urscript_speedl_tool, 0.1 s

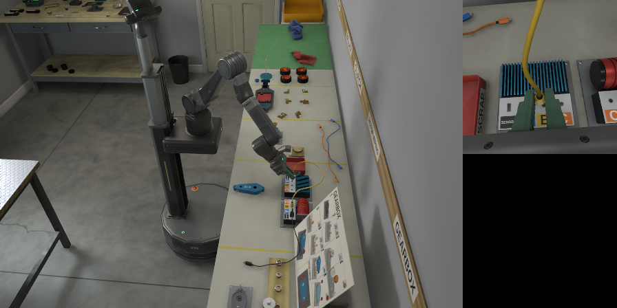R 224 1248 1358, 63 77 -8, -12 -1 -99, 12. Base. Camera 1350, -3 63 78, 100 5 0

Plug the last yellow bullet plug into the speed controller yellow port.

speedl(in_tool([-0.020, 0.004, 0.018, -0.05, 0.03, 0.02]), a=5)
rq_move(255)
set_base([0.000, 0.000, 0.00])
